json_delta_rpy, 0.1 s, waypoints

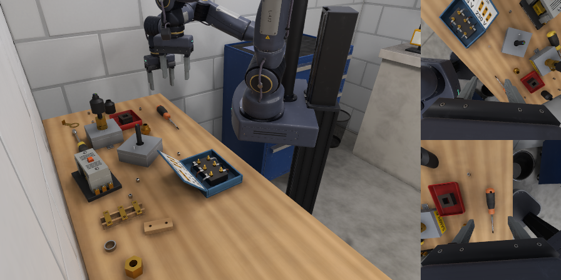R 465 51 999, 0 0 -100, -73 -68 1, 76. L 343 241 1114, 0 -1 -100, 100 0 0, 62. Base. Camera 68 1092 1425, 16 -83 -53, -98 -19 0

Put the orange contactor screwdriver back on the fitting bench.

{"done": true}
